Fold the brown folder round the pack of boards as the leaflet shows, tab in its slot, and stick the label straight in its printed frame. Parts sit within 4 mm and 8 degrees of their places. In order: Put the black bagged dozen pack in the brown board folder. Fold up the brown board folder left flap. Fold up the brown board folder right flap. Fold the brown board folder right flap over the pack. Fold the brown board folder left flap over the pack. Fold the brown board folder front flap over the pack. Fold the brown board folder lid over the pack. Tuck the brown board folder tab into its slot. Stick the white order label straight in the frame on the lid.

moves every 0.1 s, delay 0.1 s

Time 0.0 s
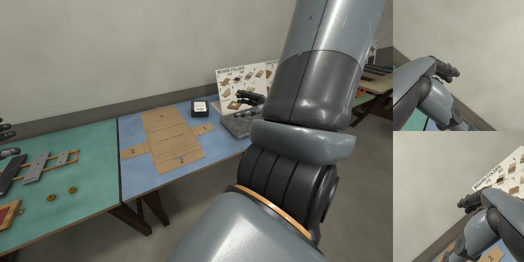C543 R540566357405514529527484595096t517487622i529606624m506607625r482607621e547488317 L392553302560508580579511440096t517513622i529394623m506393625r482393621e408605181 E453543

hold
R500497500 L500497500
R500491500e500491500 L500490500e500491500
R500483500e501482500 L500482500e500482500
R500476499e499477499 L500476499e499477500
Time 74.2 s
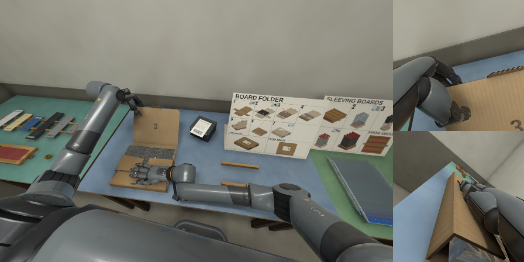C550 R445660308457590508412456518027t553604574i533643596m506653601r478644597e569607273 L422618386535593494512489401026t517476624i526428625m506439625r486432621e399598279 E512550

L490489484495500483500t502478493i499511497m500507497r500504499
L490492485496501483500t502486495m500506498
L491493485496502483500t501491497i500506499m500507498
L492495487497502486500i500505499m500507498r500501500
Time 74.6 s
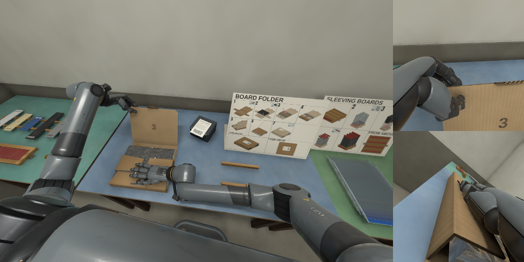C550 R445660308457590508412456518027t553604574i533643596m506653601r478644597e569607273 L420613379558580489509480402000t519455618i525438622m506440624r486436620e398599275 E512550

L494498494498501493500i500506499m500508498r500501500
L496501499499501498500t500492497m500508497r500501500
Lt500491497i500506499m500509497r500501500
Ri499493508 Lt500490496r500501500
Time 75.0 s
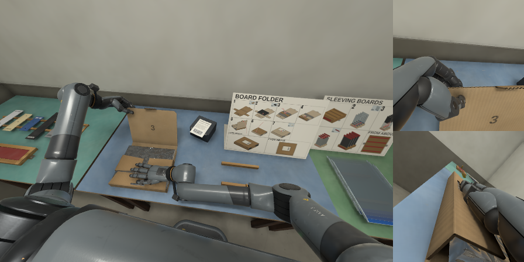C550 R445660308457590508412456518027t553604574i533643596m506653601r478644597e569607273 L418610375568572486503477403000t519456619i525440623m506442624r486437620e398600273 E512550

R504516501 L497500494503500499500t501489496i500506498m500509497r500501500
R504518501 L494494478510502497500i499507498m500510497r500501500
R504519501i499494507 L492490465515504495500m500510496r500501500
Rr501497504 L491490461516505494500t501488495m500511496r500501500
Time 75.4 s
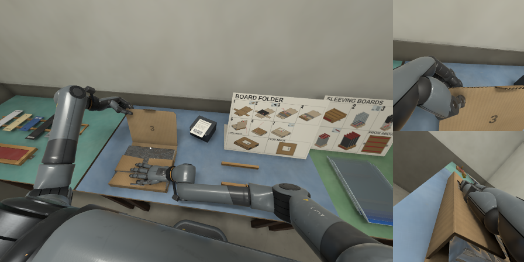C550 R445660308456589508412455517027t553604574i533643596m506653601r478644597e569607272 L418609370570571490501485401000t518455620i525441623m506442625r486438620e398603267 E512550

R504520501i499493507 L490493462516506493500t501487494r500501500
Ri499492509r501497504 L490496463516507493500t501486494r500501500
Ri499492508r501497504 L490500463516507493500
Rr501498503 L491503462516507493500
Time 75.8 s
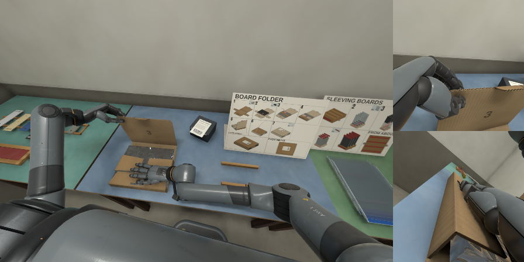C550 R445660308456589508412455518027t553604574i533643596m506653601r478644597e569607273 L416605354576565500492510401000t518457621i525442623m506443626r486439620e403610251 E512550

Ri499489510r501497504 L491506463516507494500t501484493i500507498m500511495r500501500
Ri499494506r501495506 L491509464517507495500
Rr501494507 L491512466517507496500
Ri499494505r501498502 L491515466517507497500
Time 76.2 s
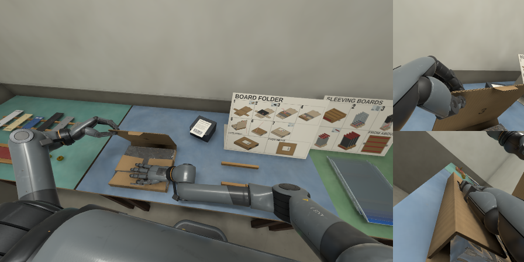C550 R445660308455589508413454518026t553604574i533642597m506652602r478644598e569607273 L414606337581558508483536408000t518457621i525442623m506443626r486440620e412615238 E512550

Ri499494505m500495506r501494506 L491518467517507497500
Ri499494504 L492520468517507498500
Rr501499501 L492522470517508499500
Rm500496505r501499500 L492525472516508499500e503500493
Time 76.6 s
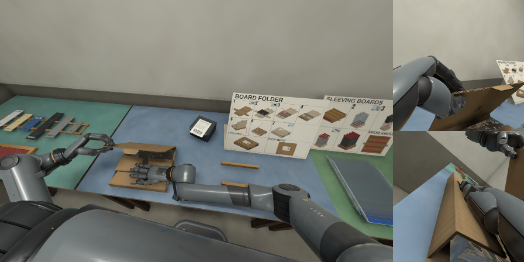C550 R445660308455589509413454517027t553604574i533642597m506652602r478643599e569608273 L412613322584552514476560423000t518457621i525442624m506443626r486440620e420618232 E512550

Ri499495504r501499500 L493522479513506499500t502482492m500512495r500501500e496496491
Rr501499500 L495512490
Ri500497503r501499500
Rr501498500 L496502501499501500500
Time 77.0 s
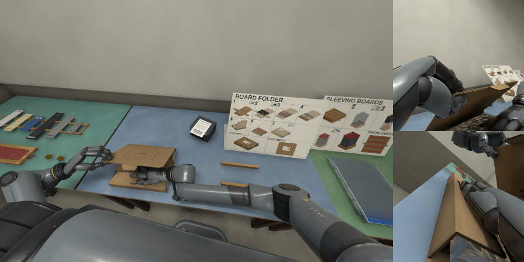C550 R445660308456589509412455518027t553605574i533642596m506653602r478644598e569607273 L410620313586548517471573438000t518458622i525442624m506443626r486441620e421617229 E512550

Rr501498500
Rt500500501i500497503m500495505r501496502 L497504504500501500500
Rr501499500 L499507509501501500500
Ri500497504m500495505r501501498 L500510512501501500500e495501507
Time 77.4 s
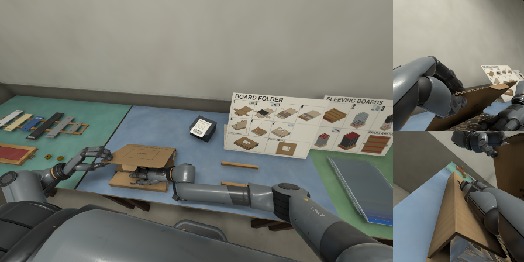C550 R445660308456590508412456518027t552605574i533643595m506654601r478644596e568607273 L410621313586548517470574439000t518458622i525442624m506443626r486441620e420617229 E512550

Ri499494508m500494506r501498502 L500514513501501501500e490497504
R504517502i500497505m500495505r501499502 L499514511501501501500e490496502
R504512502t501499500i499495507m500494506r500502499 L499510507e494498501
R508507501500499495500i499493507m500495504r500500502 L499506501500501500500
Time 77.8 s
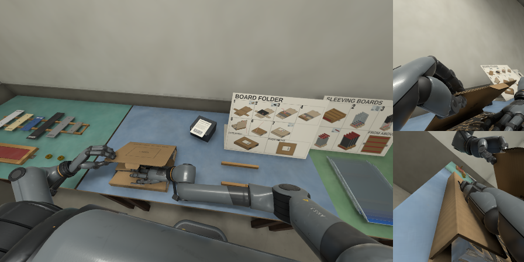C550 R445660308456590508412456518027t552605574i533643596m506653601r478644596e569608273 L411624316586548517469576443000t518458622i524442624m506443625r486441620e418617231 E512550

R516503500500499497500i499493507m500494505 L498504493502501500500
R527502499i499494506m500497502r500499502 L497505489503501501500t502481491i500505498r500501500
R538502497t504500500m500498500 L498508489505502502500e493494494
R544504496500500498500t505499500m500500498 L497513490507504502500e487491494
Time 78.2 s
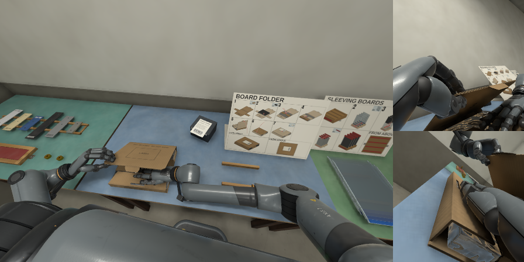C550 R452659307457590508412456518025t553604574i533641599m506651604r478644597e576606272 L411625313586547518469578446000t518458622i524442624m506443626r486441620e419616228 E512550

R545504495500500500500i499497504m500501497 L497517491508505502500e485492498
R545504495i500497503m500502496 L498518493508505502500e485493501
R544503496 L498520493508506503500e484492504
R540502496499500499500m500502496 L498520494508507503500e485493506
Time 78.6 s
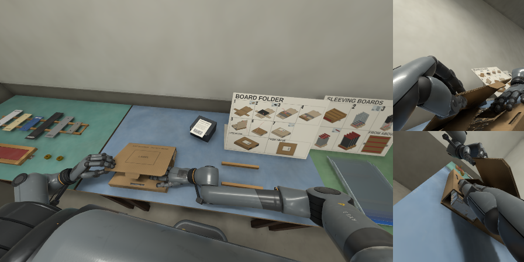C550 R471659305456589509412455517027t558603574i533641598m506652601r478644597e592600268 L410631309586547519464584459000t519458622i525442623m506443626r486442620e414613227 E512550

R533502497i500497503m500502498 L498517496507506502500e488495507
R530501498m500499502 L499513497505504502500e491496506
R536498497499500497500i500498502m500499503 L499511498503504502500e492496505
R533497497m500497504 L499509499502503502500e493497505
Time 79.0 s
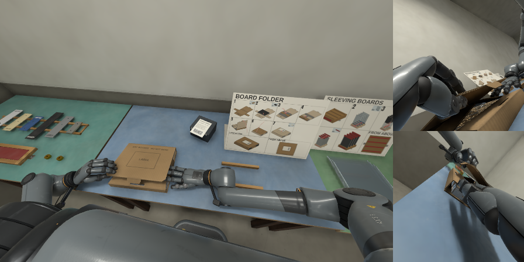C550 R486659303456589509412455518028t558603574i533641598m506654598r478645596e604593265 L410637307587546520460588473000t519458622i525442624m506442626r486442620e409611229 E512550

R517497499i500502498m500499503 L500506499
Ri500503497m500500501 L500505500t500481491r500501500
Ri500503497
L500504500
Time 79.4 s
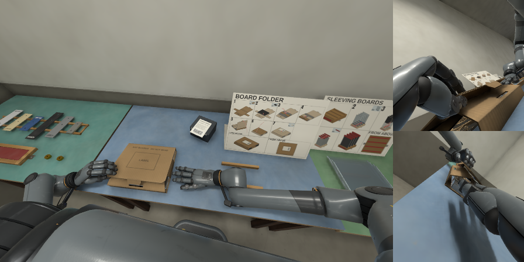C550 R495658302458590508411457518027t558603574i533641598m506653602r478644597e609586264 L409638306587545520460588476000t519458622i525441624m506442626r486442620e408611230 E512550

hold
R498499490500499499500 L500504500498502502500t500489495i500503499m500507497
R493496469500497497500 L499505500498502503500t500499500i500501500m500501500e493496501
R488493455499496496500 L498506500498502503500t500501500i500499500m500499500r500499500e491494500
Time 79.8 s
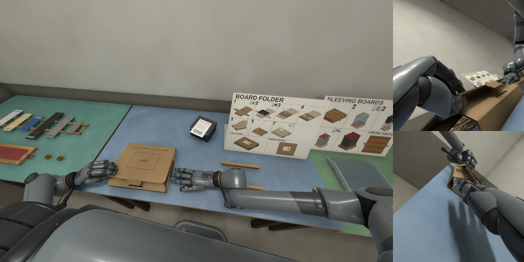C550 R494658299459591508411459517028t558603574i533643597m506653602r478644597e609586263 L409638306587546519459588476001t519458622i525441624m506441626r487443620e408611230 E512550

R485492452499496496500 L498505500498502504500t500502500i500499500m500499500r500498500
R481494457499497496500 L497505500497502505500t500501500r500499500
R474495466499499497500 L497504501497503507500t499502500i500500499r500499500e491493501
R466497477500500498500 L497503501497505509500t499508500i500496499m500496499r500495500e487490501
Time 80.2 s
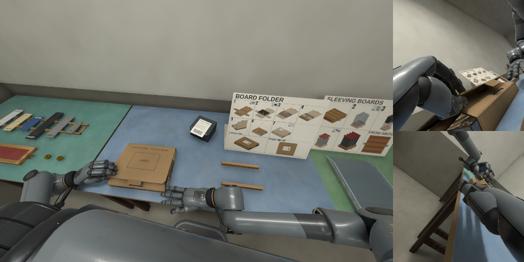C550 R487655279465593505407464513028t558603574i533643597m506653602r478644597e610594254 L408639306585551516454585476004t520459622i525438624m506438626r486441620e405609230 E512550

R458499487500501499500 L495503502496506512500t497513501i501493500m500494498r499494500
R454500495500503499500 L495503503496507514500t497515502i501493501m500496498r499494500e483485501
R455500499500504500500 L496502503496507515500t496519502i501491500m500496498r500495500e481482501
R461501501500503500500 L496501502497507516500t497520502i501492501m500495499r499494501e482482501
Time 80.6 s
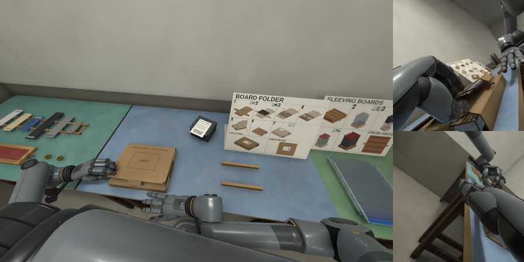C550 R469654274467594506407466516028t558603574i533643597m506653602r478644597e596608250 L407640306575566506437574477020t519467622i526430624m506431625r486434620e399604230 E512550

R469502501500503500500 L496501502497507517500t497519501i500496500e485484501
R475502502501503501500 L497502503497507517500t497519501i500498500m500496499r500495500
R478501502501503501500 L497500503497508517500t500502500i500501500m500499499
R483501502500503500500 L498500502498506515500t501494500
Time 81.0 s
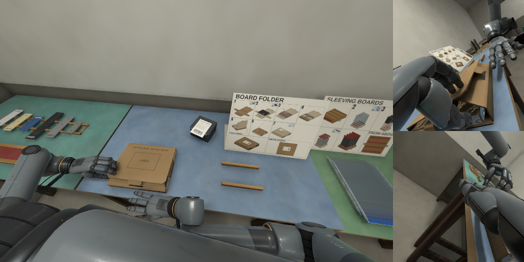C550 R455655275467594507408466520028t558603574i533643597m506653602r478644597e582616249 L404640307557582496419556482049t515488623i526423625m506423624r485428621e393597230 E512550

R492501501 L499501501499503508500t502492500m500503500
Lt501495500i500504500m500505500
R500500500 L499503500m500506500
Li500504500m500506500
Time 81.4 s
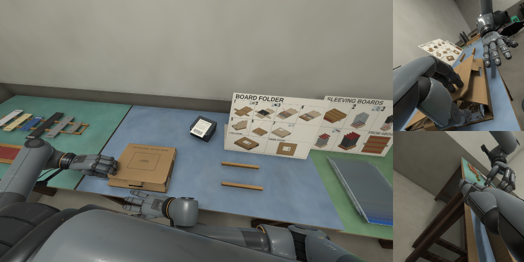C550 R452655275467594508409466522028t558603574i533643597m506653602r478644597e577618247 L404640307549587493413547486041t517481623i526424625m506422624r485427621e390594231 E512550

Lm500507499
Li500503499m500507499
Lm500508499
hold
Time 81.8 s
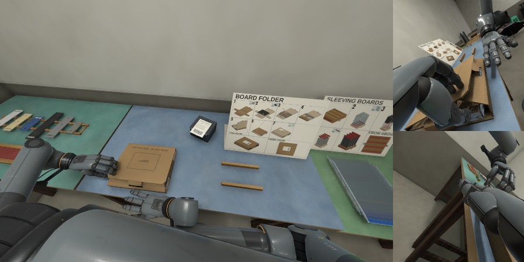C550 R452655275467594508409466522028t558603574i533643597m506653602r478644597e577618247 L404640307549587493413547486038t517480623i526426625m506424625r485427621e390594231 E512550

Lm500508499
Li500499500
R500501501 Lm500508499
R501501508 L499504499i500500501
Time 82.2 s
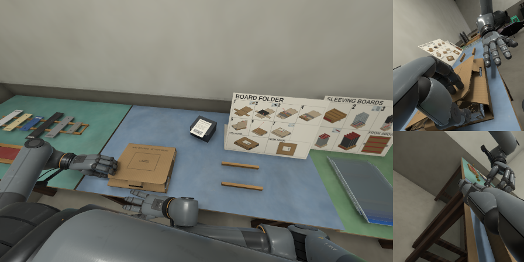C550 R452655275467594508409466522028t558603574i533643597m506653602r478644597e577618247 L404640307549587493413548486037t517480623i526427624m506426625r485427621e390594231 E512550

R502501514 L499505498
R502501513 L499505497m500507498
R501501510 L499506497m500507498
R500501505 L499508498
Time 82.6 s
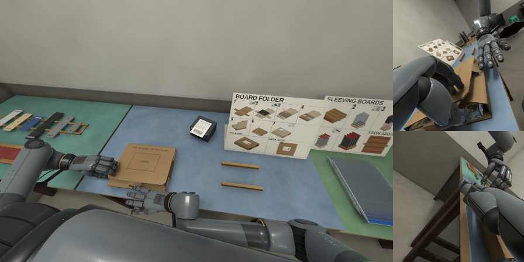C550 R453656280467594508409466522028t558603574i533643597m506653602r478644597e578617250 L404640306549587493413548486036t517480623i526427625m506427625r485427621e390594230 E512550

R500501502 L499509498
R500501503 L500508499
R500501505
Lm500505499
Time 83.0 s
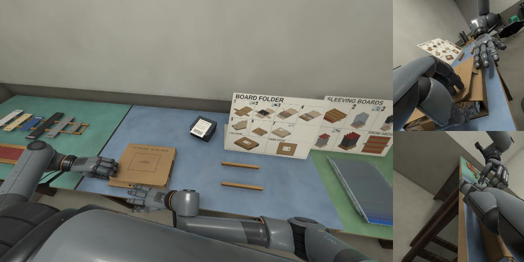C550 R453656282467594508409466522028t558603574i533643597m506653602r478644597e578617252 L404642306549587493413548486036t517480623i526427625m506429624r485427621e391595231 E512550

R500500502 Lm500504499
L499503500
Lm500503499
R500501499
R499502491 L500503500
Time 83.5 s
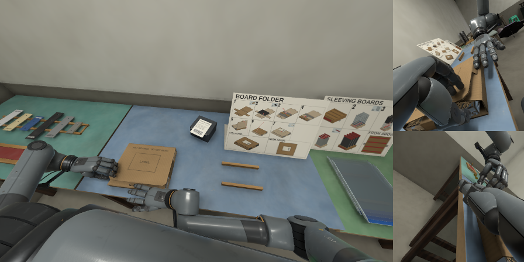C550 R453656282467594508409466522028t558603574i533643597m506653602r478644597e578616253 L403643306549587493413547486036t517480623i526427625m506428624r485427621e391595231 E512550

R498504484 L500504500
R498508488 L500504499
R499511496 L500504499m500503500
R500508503 L500505499m500502500
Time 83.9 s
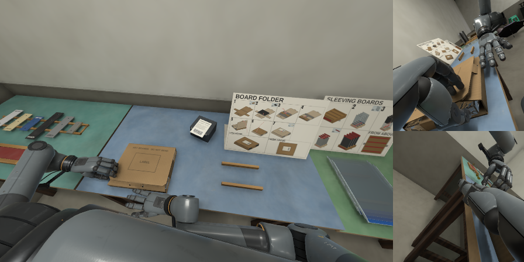C550 R453659278467594508409466522028t558603574i533643597m506653602r478644597e577618248 L403643306549587493413547486036t517480623i526427625m506428624r485427621e391595231 E512550

R501504506 L500507498
R501501505 L500508498
R500500502 L500508499m500502500
R500500501 L500509499
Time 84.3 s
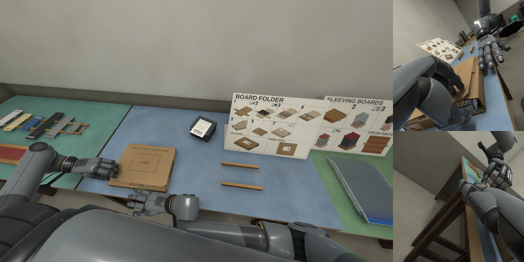C550 R453660279467594508409466522028t558603574i533643597m506653602r478644597e577618249 L403644306549587493413548486036t517480623i526427625m506428624r485427621e391595231 E512550

R500498499 L500509499
R499492495
R498488492 Lm500502501
R499492495
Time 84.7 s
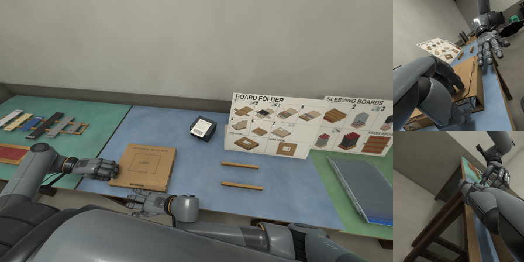C550 R452658278467594508409466522028t558603574i533643597m506653602r478644597e577618248 L403645306549587494413548486037t517480623i526427625m506427624r485427621e391596231 E512550

hold
R500500500 Lm500503501
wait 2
L501504500m500503501
L501501500
